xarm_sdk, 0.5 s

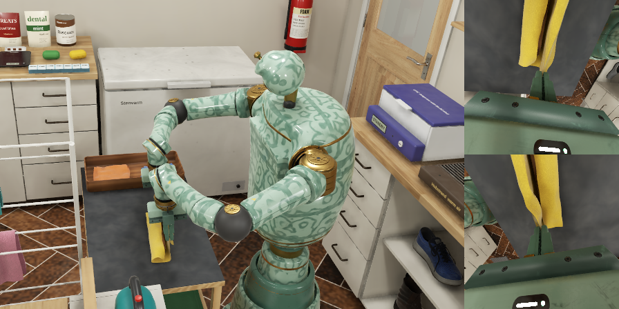R 450 -82 86, -8 0 -100, 100 -4 -8, 2. L 457 114 92, -9 -1 -100, -99 8 9, 2. Base. Camera 712 1371 1132, -28 -82 -50, -96 28 8
right.set_servo_cartesian([449.7, -82.5, 85.7, -175.7, 0.2, 87.8])
right.set_gripper_position(16)
left.set_servo_cartesian([457.3, 114.4, 92.2, 174.9, -0.7, -94.3])
left.set_gripper_position(16)
base.move(0.0, 0.0, 0.0)

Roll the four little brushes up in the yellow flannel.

right.set_servo_cartesian([470.6, -82.7, 82.1, -167.9, 0.8, 87.9])
right.set_gripper_position(14)
left.set_servo_cartesian([484.2, 114.1, 87.0, 167.0, -0.6, -93.7])
left.set_gripper_position(13)
base.move(-0.1, 0.0, 0.0)
